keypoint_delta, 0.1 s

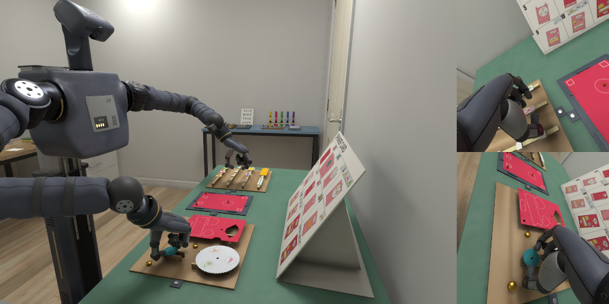R -146 403 578, 0 100 0, 70 0 71, 17, tips 17 24 107, 17 69 107, 7 44 65, -10 41 58, -21 40 52. L 33 340 1037, -4 99 -17, -97 0 25, 17, tips 17 -25 106, 17 -69 108, 6 -43 74, -10 -40 66, -21 -39 60. Camera 412, 0 24 97, 100 2 0

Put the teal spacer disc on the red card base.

R501492501512500512489500488t501511496i501491496m500500498r500500499l500500500 L500500501505500498496500500t500500500i500500500m500501500r500500500l500500500
